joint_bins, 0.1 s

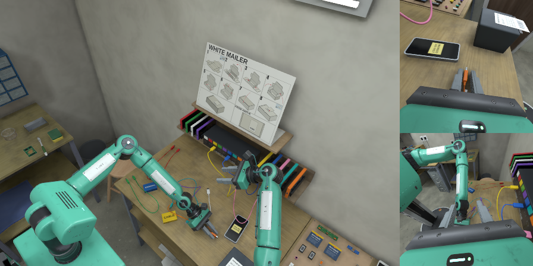R joints 86 37 -63 74 -42 89 -63, 638 -125 353, -30 83 -47, 94 34 0, 51. L joints 93 12 -123 94 -42 4 -50, 553 -162 17, 8 -82 -57, -100 -9 0, 19. Torso joints 528. Base. Camera 72 -541 1256, 52 50 -69, 69 -73 -1

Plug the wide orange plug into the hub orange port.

128 128 128 128 128 128 128 118 127 129 128 128 127 128 127 43 128 128 128 128
